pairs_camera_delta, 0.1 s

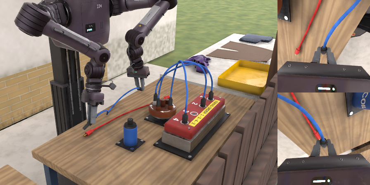R -198 114 1181, -8 99 14, 58 16 -80, 20. L 10 -25 1509, 14 86 49, -90 -9 42, 17. Base. Camera 1534, 1 -91 -42

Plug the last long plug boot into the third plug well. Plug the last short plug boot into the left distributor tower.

R: position x=+51 y=-11 z=-3 rotation rx=+3.0 ry=+6.8 rz=-5.1 grip=-20 | L: position x=+14 y=+0 z=-21 rotation rx=-6.9 ry=-2.5 rz=+1.7 grip=-17 | base forward=+0 left=+0 turn_left=+0.0
